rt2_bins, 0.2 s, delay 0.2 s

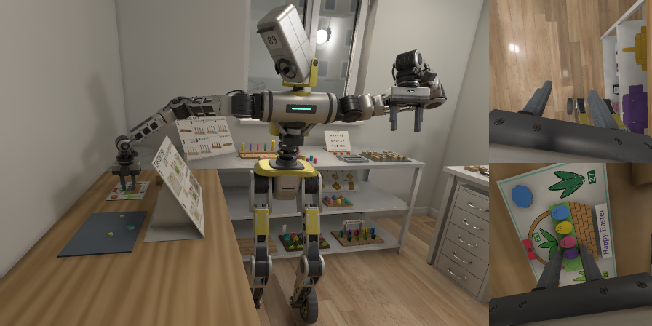R -18 -723 25, -10 -2 -99, -12 99 0, 32. L 346 269 384, 34 -6 -94, -17 -98 0, 60. Base. Camera 1126 -290 495, -95 7 -29, 7 100 4

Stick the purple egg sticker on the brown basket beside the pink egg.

0 127 128 131 128 128 128 165 128 128 128 128 128 128 117 128 128 128
